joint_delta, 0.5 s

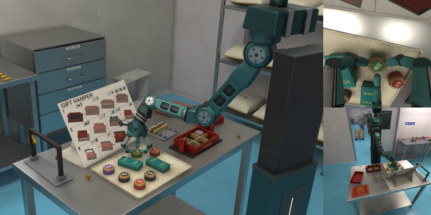R joints -31 26 70 34 -74 120, 462 298 27, 0 0 -100, -4 -100 0, 43, tips 0 -30 135, 27 15 136, -25 14 136. Torso joints 786. Base. Camera -916 1076 936, 77 -50 -40, -53 -84 4

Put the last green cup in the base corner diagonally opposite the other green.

R538449714443386657485t500502499i496497499m504498498
